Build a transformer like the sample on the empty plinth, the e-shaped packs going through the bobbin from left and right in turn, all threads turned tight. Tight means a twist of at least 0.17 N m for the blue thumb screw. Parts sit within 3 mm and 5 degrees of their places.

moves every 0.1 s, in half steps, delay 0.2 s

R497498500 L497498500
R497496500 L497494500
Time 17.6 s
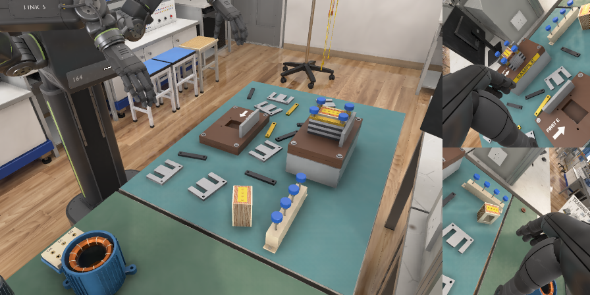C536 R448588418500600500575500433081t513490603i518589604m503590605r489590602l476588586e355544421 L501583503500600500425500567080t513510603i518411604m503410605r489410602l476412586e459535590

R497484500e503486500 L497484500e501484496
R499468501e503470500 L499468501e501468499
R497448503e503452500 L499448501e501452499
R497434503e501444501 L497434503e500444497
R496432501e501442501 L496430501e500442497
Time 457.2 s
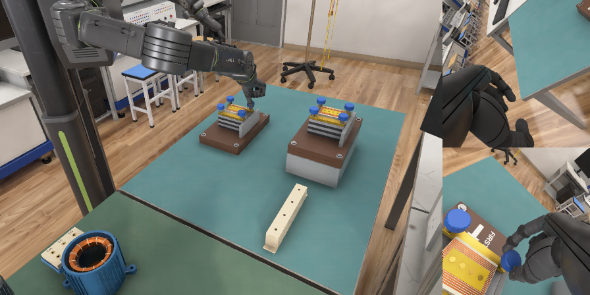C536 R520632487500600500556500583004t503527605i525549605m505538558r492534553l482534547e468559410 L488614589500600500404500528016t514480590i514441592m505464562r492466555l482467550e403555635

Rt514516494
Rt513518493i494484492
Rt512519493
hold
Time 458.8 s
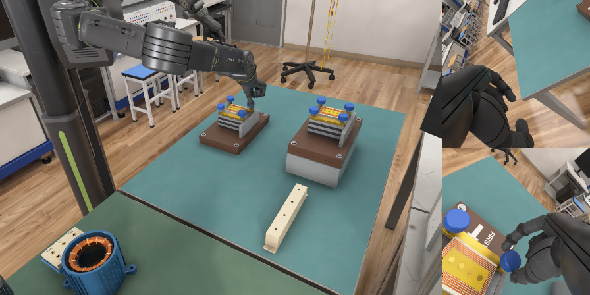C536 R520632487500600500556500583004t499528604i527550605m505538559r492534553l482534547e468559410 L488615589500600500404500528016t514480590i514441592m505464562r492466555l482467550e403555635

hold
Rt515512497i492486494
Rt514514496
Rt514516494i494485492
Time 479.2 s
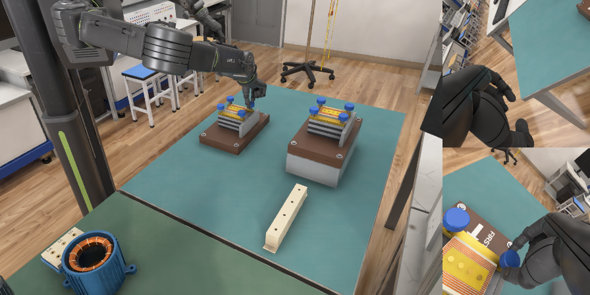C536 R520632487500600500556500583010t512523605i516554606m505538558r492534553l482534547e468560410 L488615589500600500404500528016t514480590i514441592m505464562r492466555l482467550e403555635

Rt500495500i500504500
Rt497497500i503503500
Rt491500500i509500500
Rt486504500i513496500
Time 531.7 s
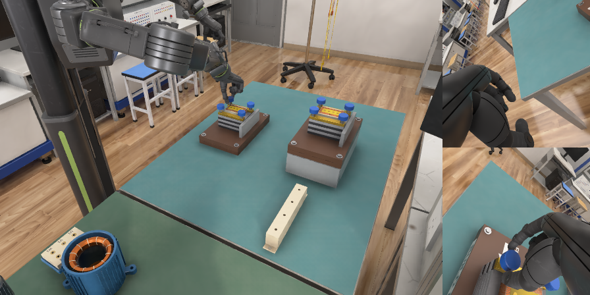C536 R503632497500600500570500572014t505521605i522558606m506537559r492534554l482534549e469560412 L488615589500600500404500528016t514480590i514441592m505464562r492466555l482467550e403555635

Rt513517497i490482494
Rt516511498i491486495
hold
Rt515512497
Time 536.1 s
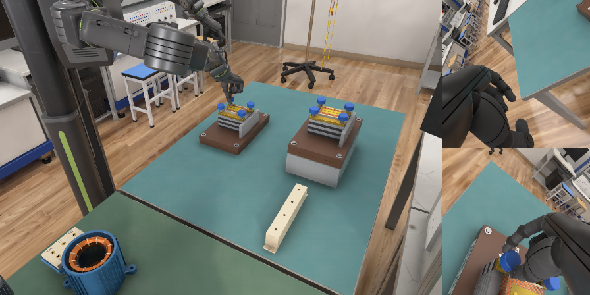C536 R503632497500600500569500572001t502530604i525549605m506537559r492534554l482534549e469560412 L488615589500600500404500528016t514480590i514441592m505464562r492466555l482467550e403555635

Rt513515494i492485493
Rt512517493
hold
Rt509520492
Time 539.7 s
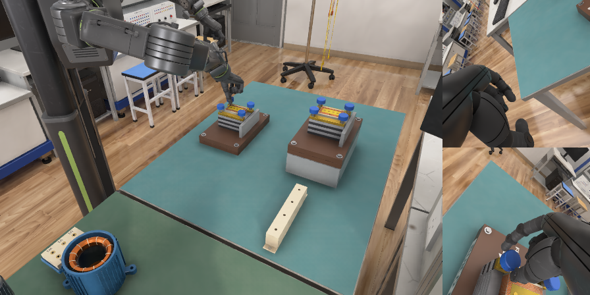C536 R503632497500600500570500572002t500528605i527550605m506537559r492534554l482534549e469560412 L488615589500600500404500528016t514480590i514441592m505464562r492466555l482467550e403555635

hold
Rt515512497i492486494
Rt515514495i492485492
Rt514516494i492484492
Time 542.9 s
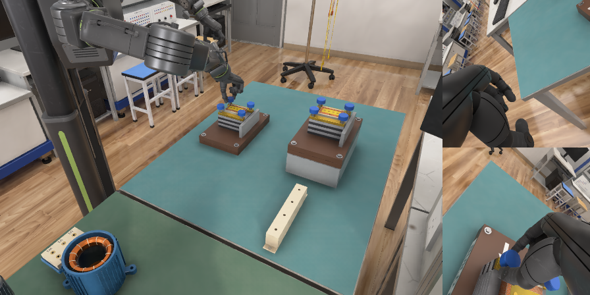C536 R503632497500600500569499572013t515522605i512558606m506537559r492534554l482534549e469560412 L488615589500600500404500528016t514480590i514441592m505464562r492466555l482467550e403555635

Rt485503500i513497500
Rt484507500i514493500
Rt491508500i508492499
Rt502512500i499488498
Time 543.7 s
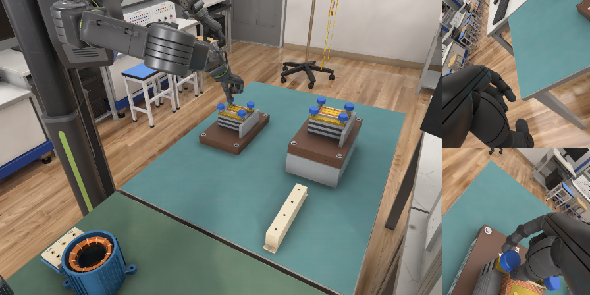C536 R503632497500600500570500572001t500530604i526549605m506537559r492534554l482534549e469560412 L488615589500600500404500528016t514480590i514441592m505464562r492466555l482467550e403555635

Rt515513496i495486494
Rt514515495i494485493
Rt513517494i494484493
Rt512518493
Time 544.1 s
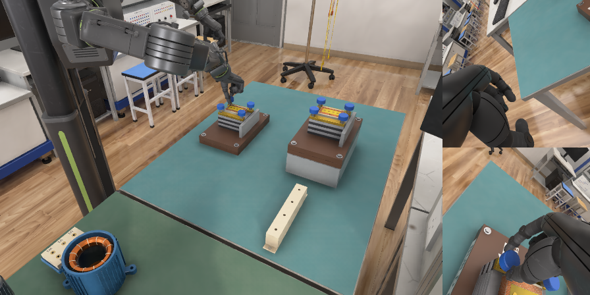C536 R503632497500600500569500572006t505526605i522552606m506537559r492534554l482534549e469560412 L488615589500600500404500528016t514480590i514441592m505464562r492466555l482467550e403555635

Rt511520492i497481493
hold
hold
Rt502499499i500502500
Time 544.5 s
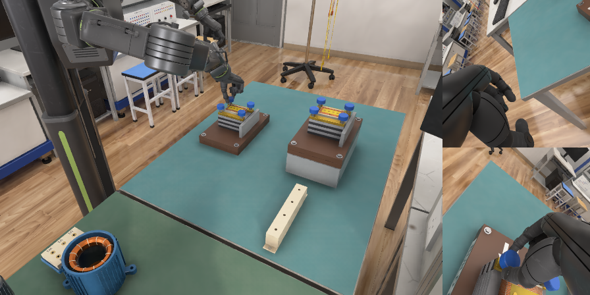C536 R503632497500600500569499572009t512523605i514555606m506537559r492534554l482534549e469560412 L488615589500600500404500528016t514480590i514441592m505464562r492466555l482467550e403555635

Rt501495500i500505500
Rt500495500
Rt494497500i504502500
Rt487501500i511498500
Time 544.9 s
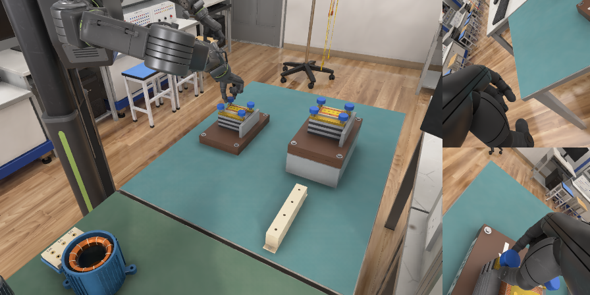C536 R503632497500600500570499572014t516521605i512558606m506537559r492534554l482534549e469560412 L488615589500600500404500528016t514480590i514441592m505464562r492466555l482467550e403555635

Rt484506500i515494500
Rt488508500i511492500
Rt498511500i503490499
Rt508515498i494486496
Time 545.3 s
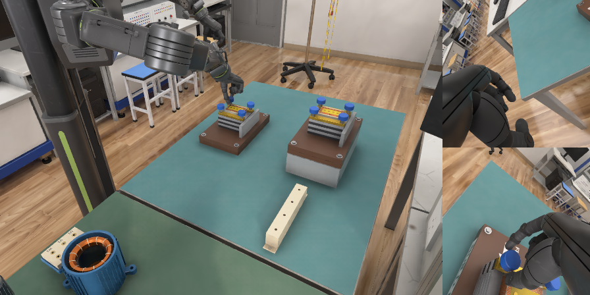C536 R503632497500600500570500572012t501522605i526556606m506537559r492534554l482534549e469560412 L488615589500600500404500528016t514480590i514441592m505464562r492466555l482467550e403555635

R499500499t514517497i490483494
Rt516511498i492486495
hold
Rt515510497i493487494
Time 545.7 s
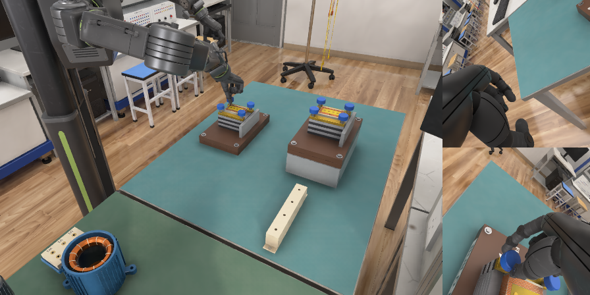C536 R503633497500600500569500572000t502531605i525549606m506537559r492534554l482534549e469561412 L488615589500600500404500528016t514480590i514441592m505464562r492466555l482467550e403555635

Rt514512496i491486493
Rt514514494i491485492
Rt513516493
Rt512519492i497482492
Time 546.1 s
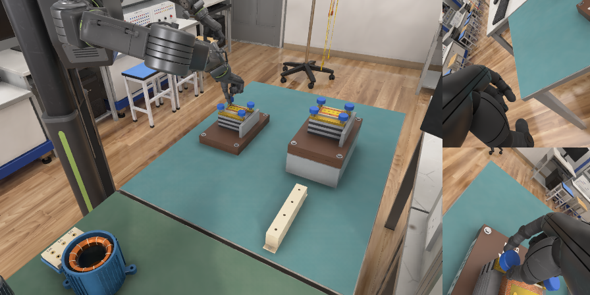C536 R503632497500600500569499572006t506526605i521552606m506537559r492534554l482534549e469560412 L488615589500600500404500528016t514480590i514441592m505464562r492466555l482467550e403555635

Ri499481493
hold
Rt502500500i497501500
Rt501497500i498503500
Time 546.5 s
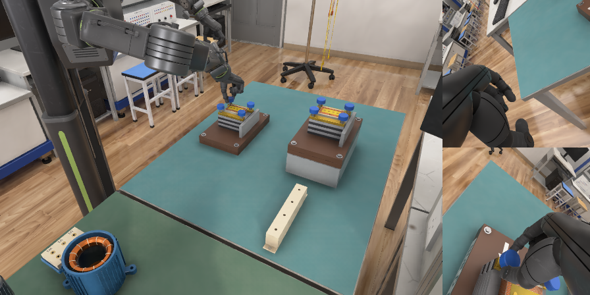C536 R503633497500600500569499572009t514524605i515555606m506537559r492534554l482534549e469561412 L488615589500600500404500528016t514480590i514441592m505464562r492466555l482467550e403555635

Rt501495500i499504500
Rt497497499i502503499
Rt490499500i508500500
Rt485504500i514496500
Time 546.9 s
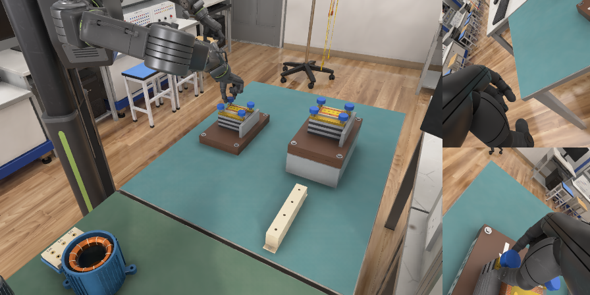C536 R503633497500600500569500572015t516520605i512558606m506537559r492534554l482534549e469561412 L488615589500600500404500528016t514480590i514441592m505464562r492466555l482467550e403555635

Rt485507500i513493500
Rt493509499i507492499
Rt504513499i497488498
Rt512517498i491484495
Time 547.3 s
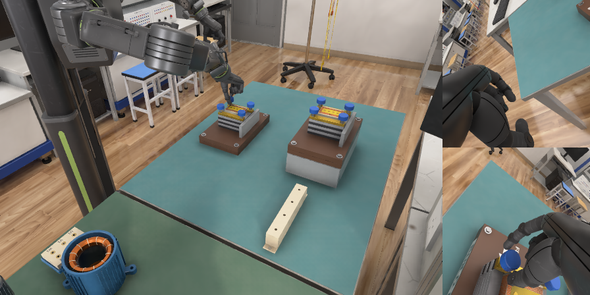C536 R503633497500600500570500572009t499524605i527554606m506537559r492534554l482534549e469561412 L488615589500600500404500528016t514480590i514441592m505464562r492466555l482467550e403555635

Rt514516497i491483494
Rt516511498i493487495
hold
Rt515512496i491486493
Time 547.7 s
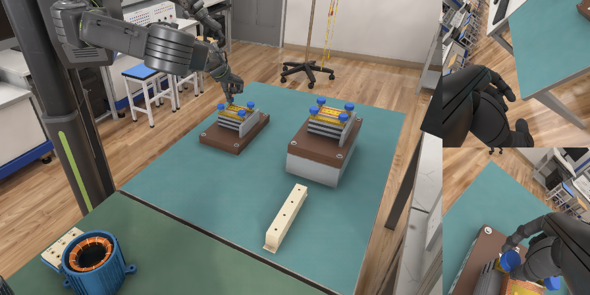C536 R503633497500600500570500572001t501529605i526549605m506537559r492534554l482534549e469561412 L488615589500600500404500528016t514480590i514441592m505464562r492466555l482467550e403555635

Rt515515495
Rt514516493i492484492
Rt514518493
Rt512520493i495482493
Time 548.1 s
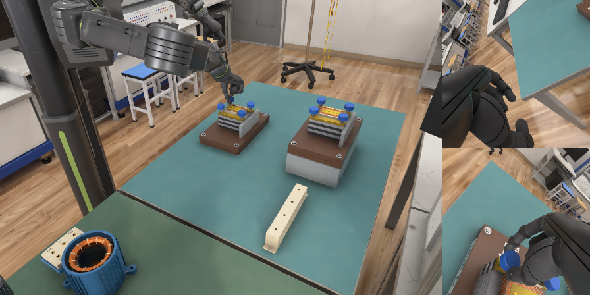C536 R503633497500600500569500572007t506525605i522552606m506537559r492534554l482534549e469560412 L488615589500600500404500528016t514480590i514441592m505464562r492466555l482467550e403555635

Rt509521492
Rt507521492
Rt501498499i500502500
Rt500495500i499505500
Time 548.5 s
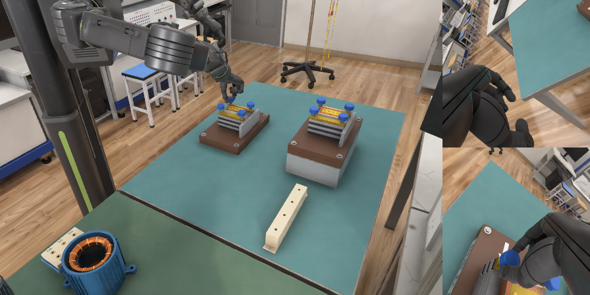C536 R503633497500600500569500572009t515524605i512555606m506537559r492534554l482534549e469561412 L488615589500600500404500528016t514480590i514441592m505464562r492466555l482467550e403555635

Rt498495500i500504500
Rt492498500i506502500
Rt486502500i512498500
Rt484507500i515494500
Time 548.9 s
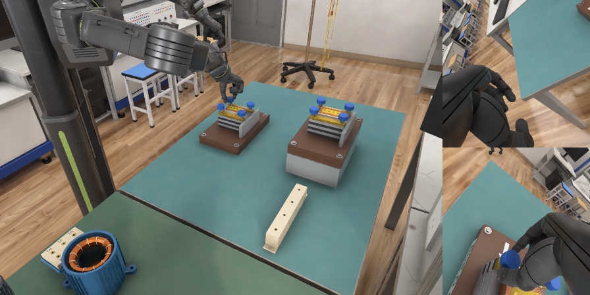C536 R503633497500600500569500572016t515519605i512559606m506537559r492534554l482534549e469561412 L488615589500600500404500528016t514480590i514441592m505464562r492466555l482467550e403555635

Rt490508500i510492500
Rt500511499i501489498
Rt510515498i493485496
Rt514517497i490483494
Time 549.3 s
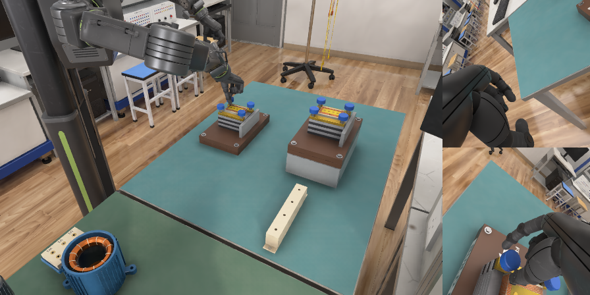C536 R503633497500600500570500572006t499526605i528553606m506537559r492534554l482534549e469561412 L488615589500600500404500528016t514480590i514441592m505464562r492466555l482467550e403555635

Rt516511499i492486495
Rt516511498
Rt515513496i493486493
Rt514515495i492485493
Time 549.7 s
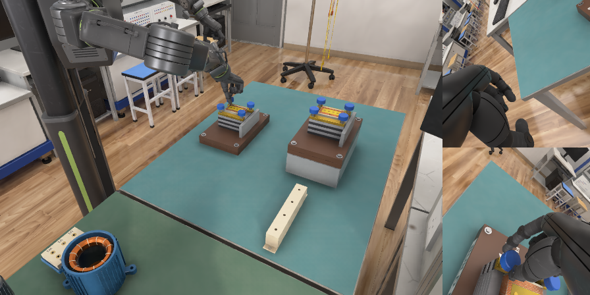C536 R503632497500600500569499572003t503527605i525550606m506537559r492534554l482534549e469561412 L488614589500600500404500528016t514480590i514441592m505464562r492466555l482467550e403555635

Rt514516494i492484492
Rt513518493
Rt512520492
Ri499481493
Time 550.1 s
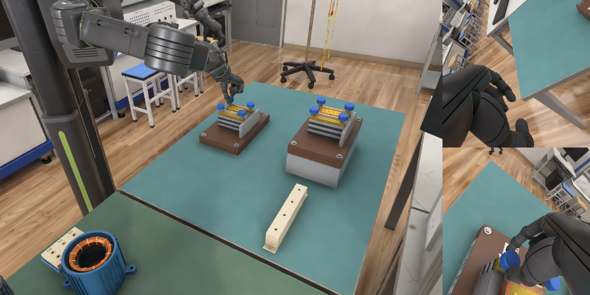C536 R503633497500600500569500572008t508524605i518554606m506537559r492534554l482534549e469561412 L488615589500600500404500528016t514480590i514441592m505464562r492466555l482467550e403555635

hold
Rt503499500i496501500
Rt503496500i496504500
Rt502496499i497504499
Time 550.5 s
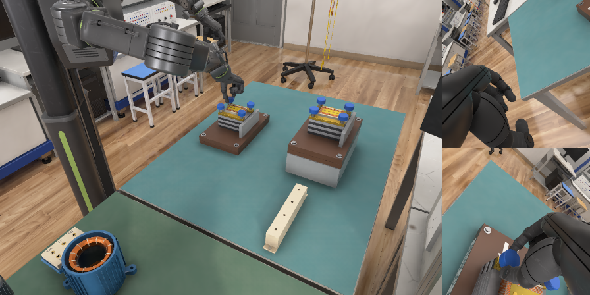C536 R503633497500600500569499572010t513524605i516555606m506537559r492534554l482534549e469561412 L488615588500600500404500528016t514480590i514441592m505464562r492466555l482467550e403555635

Rt496497499i502503499
Rt489500500i510500500
Rt484505500i514496500
Rt486508500i513493500
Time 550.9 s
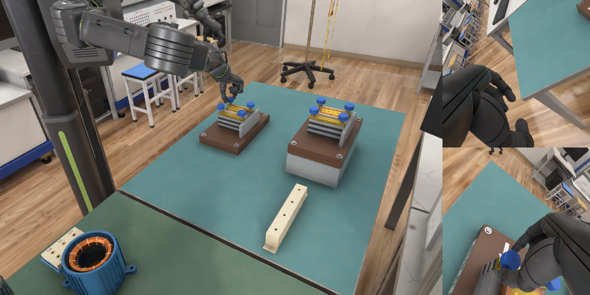C536 R503633497500600500569500572016t513519604i514559605m506537559r492534554l482534549e469561412 L488615589500600500404500528016t514480590i514441592m505464562r492466555l482467550e403555635

Rt495510500i505491499
Rt506513499i496487497
Rt514517497i491482494
Rt517511498i492486495
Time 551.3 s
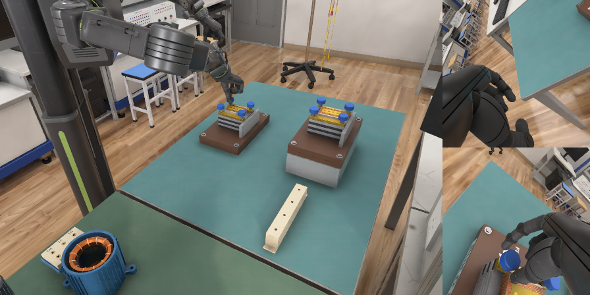C536 R503633497500600500570500572004t499528605i527551605m506537559r492534554l482534549e469561412 L488615589500600500404500528016t514480590i514441592m505464562r492466555l482467550e403555635

hold
Rt515511497i491486494
Rt514513496
Rt514515495i491485493
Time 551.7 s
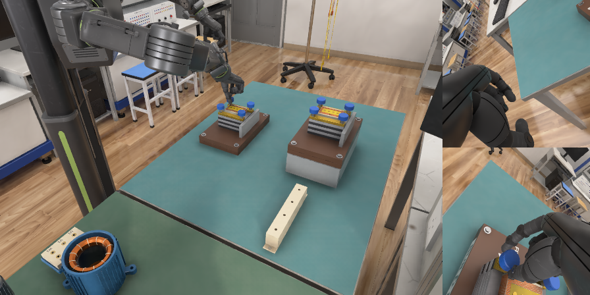C536 R503633497500600500570499572003t503528605i526550605m506537559r492534554l482534549e469561412 L488615588500600500404500528016t514480590i514441592m505464562r492466555l482467550e403555635

Rt514517494
Rt514518493
Rt512520492
Ri499481493
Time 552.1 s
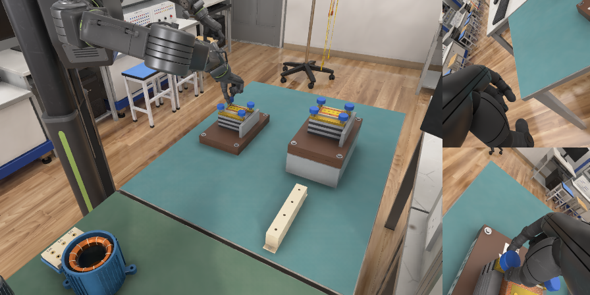C536 R503633497500600500569499572009t508524605i517554606m506537559r492534554l482534549e469561412 L488615589500600500404500528016t514480590i514441592m505464562r492466555l482467550e403555635

Rt505500500i496501500
Rt504498500i497503500
Rt502496500i498505500
Rt499497499i501503499
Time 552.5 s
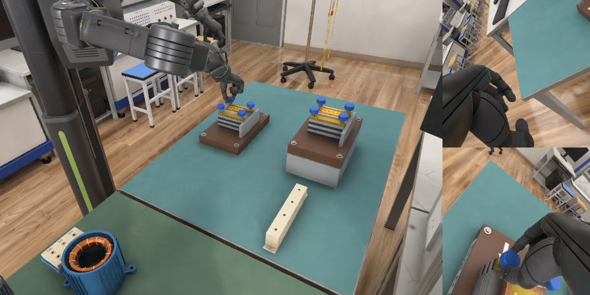C536 R503633497500600500569499572011t514522605i513556606m506537559r492534554l482534549e469561412 L488615589500600500404500528016t514480590i514441592m505464562r492466555l482467550e403555635

Rt492498499i507501499
Rt486503500i513497500
Rt484507500i514493500
Rt491509500i508492500
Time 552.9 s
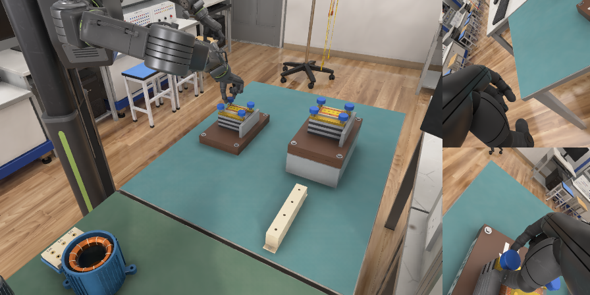C536 R503633497500600500570500572016t510519604i517559605m506537559r492534554l482534549e469561412 L488615589500600500404500528016t514480590i514441592m505464562r492466555l482467550e403555635

Rt502512499i499489498
Rt511516498i492484496
Rt514516497i491483494
Rt515510498i492487495
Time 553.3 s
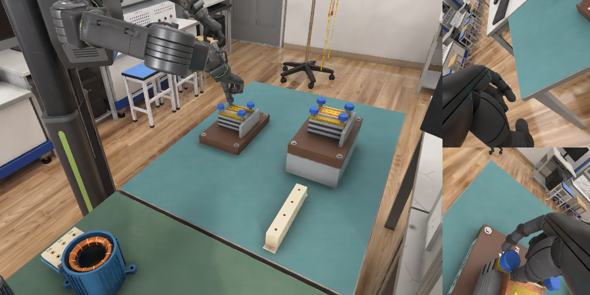C536 R503633497500600500570500572001t501530604i526550605m506537559r492534554l482534549e469561412 L488615589500600500404500528016t514480590i514441592m505464562r492466555l482467550e403555635

Ri492487494
Rt514510497
Rt514513495
Rt514515494i494484493
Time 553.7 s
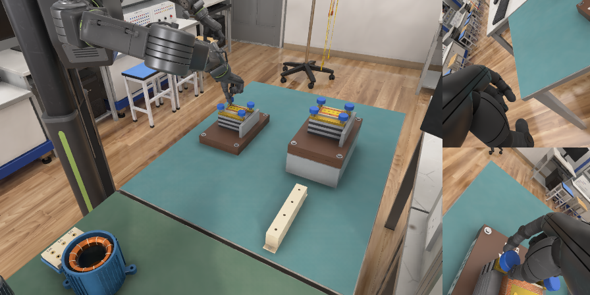C536 R503632497500600500569499572003t504528605i523551606m506537559r492534554l482534549e469561412 L488615589500600500404500528016t514480590i514441592m505464562r492466555l482467550e403555635

Rt513517493i494483492
Ri494482492
hold
Rt509520493i499480493
